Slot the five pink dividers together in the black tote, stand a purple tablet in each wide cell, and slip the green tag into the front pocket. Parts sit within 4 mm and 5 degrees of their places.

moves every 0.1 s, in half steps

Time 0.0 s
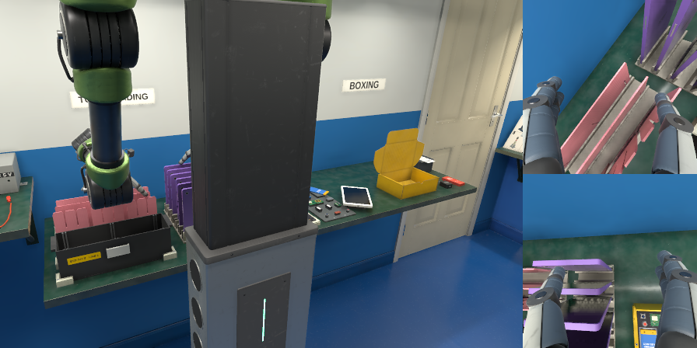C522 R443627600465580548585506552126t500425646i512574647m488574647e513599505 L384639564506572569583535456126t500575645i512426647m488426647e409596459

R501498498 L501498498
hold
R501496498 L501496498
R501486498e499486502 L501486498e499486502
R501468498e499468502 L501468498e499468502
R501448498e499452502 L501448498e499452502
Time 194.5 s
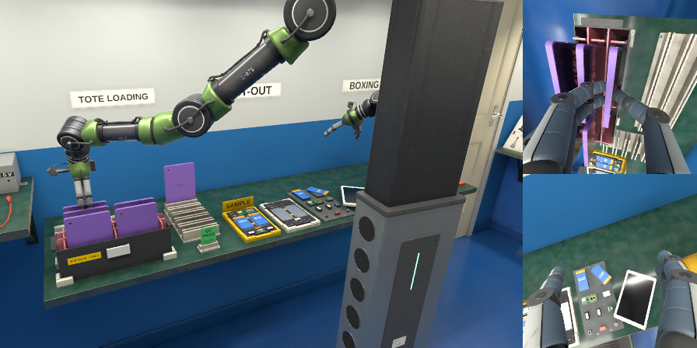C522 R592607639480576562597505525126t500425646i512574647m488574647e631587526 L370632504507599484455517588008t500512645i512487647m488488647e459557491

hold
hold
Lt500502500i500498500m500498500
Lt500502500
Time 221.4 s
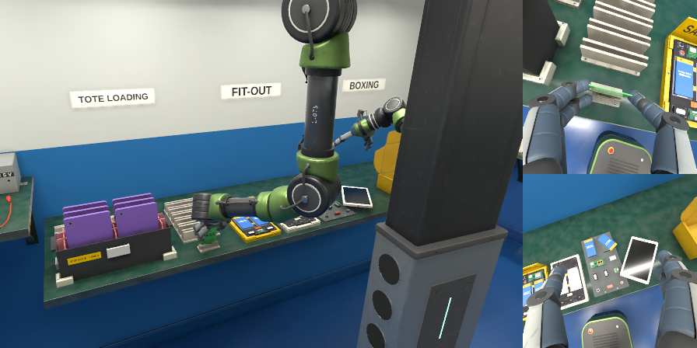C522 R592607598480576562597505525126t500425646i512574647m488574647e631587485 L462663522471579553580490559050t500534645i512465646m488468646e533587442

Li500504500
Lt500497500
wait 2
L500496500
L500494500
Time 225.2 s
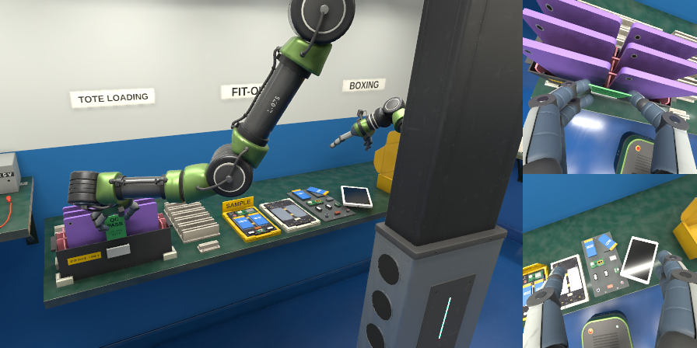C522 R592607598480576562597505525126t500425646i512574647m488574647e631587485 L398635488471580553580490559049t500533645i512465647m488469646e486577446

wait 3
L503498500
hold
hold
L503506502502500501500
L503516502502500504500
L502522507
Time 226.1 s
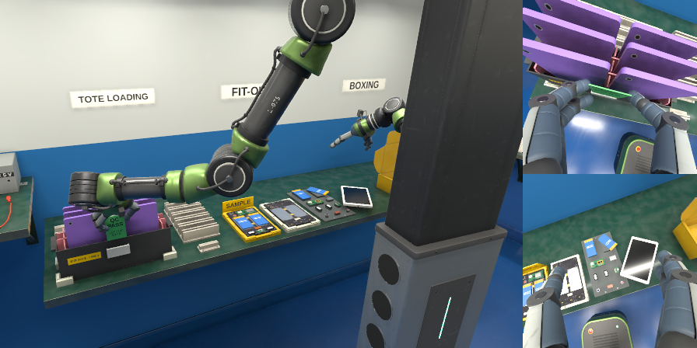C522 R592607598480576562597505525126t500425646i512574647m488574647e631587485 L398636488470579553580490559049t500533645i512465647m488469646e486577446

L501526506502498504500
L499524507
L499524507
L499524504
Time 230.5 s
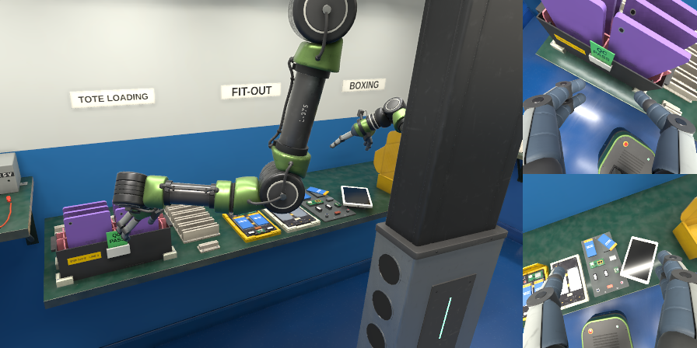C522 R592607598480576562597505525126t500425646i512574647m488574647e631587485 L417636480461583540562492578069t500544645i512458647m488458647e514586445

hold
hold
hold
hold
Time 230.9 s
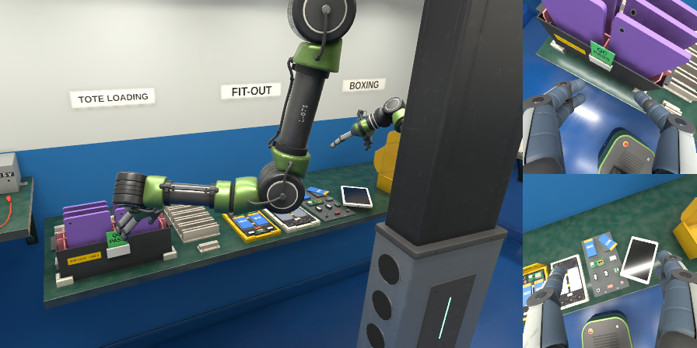C522 R592607598480576562597505525126t500425646i512574647m488574647e631587485 L417636479461583540562492578069t500544645i512458647m488458647e514586445

hold
hold
hold
hold
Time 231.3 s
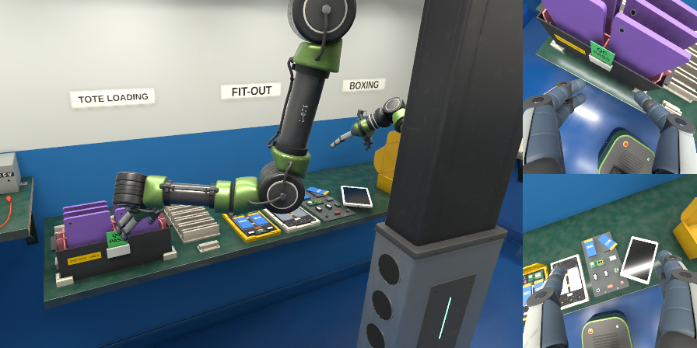C522 R592607598480576562597505525126t500425646i512574647m488574647e631587485 L417636480461583540563492578069t500544645i512458647m488458647e514586445

hold
hold
hold
hold
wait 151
done
